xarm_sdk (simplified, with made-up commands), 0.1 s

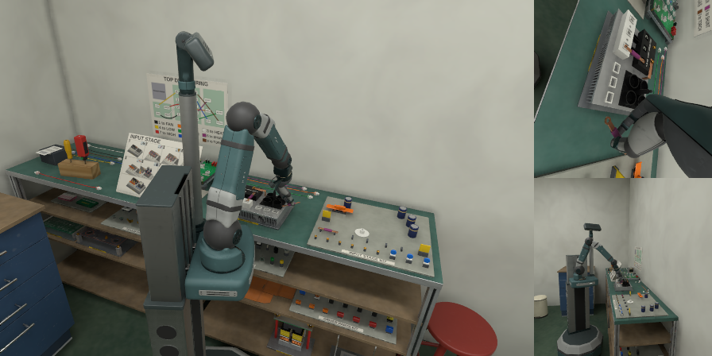R 296 398 120, 54 -16 -83, -39 82 -41, 1, tips 15 36 124, 16 57 125, 7 45 63. Base. Camera 180 -843 867, 1 89 -45, 100 1 4
arm.set_servo_cartesian([296.1, 398.1, 120.1, -153.6, 22.2, -144.0])
arm.set_gripper_position(5)
arm.move_thumb(15.2, 35.6, 124.2)
arm.move_index(15.9, 57.5, 125.4)
arm.move_middle(6.8, 44.9, 62.9)
base.move(0.0, 0.0, 0.0)

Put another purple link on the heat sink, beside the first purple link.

arm.set_servo_cartesian([244.0, 430.4, 119.1, -151.7, 21.1, -132.8])
arm.set_gripper_position(0)
arm.move_thumb(16.1, 42.7, 122.1)
arm.move_index(16.9, 50.2, 123.4)
arm.move_middle(6.7, 44.8, 62.7)
